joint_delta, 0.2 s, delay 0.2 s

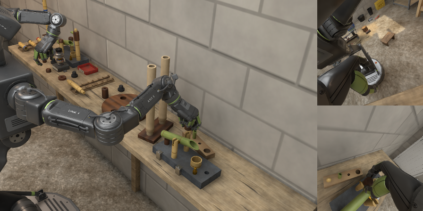R joints 85 67 -77 84 52 -82 79, 557 -516 167, 14 6 -99, 49 -87 1, 25, tips 15 27 124, 24 66 125, 6 67 125, -10 42 56, -22 41 51. L joints 125 56 -115 108 131 -111 -121, 332 298 223, 11 12 -99, 99 8 12, 51, tips 15 -14 124, 23 -79 126, 6 -79 126, -9 -40 66, -21 -39 59. Torso joints 345. Base. Camera -307 -1266 971, 57 62 -53, 75 -66 4

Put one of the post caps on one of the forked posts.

R481497496496489523511486t501515496i499492498m500492497r500500500l500500500 L500500500500500500500501t500500500i500499500m500500500r500500500l500500499 B500500500
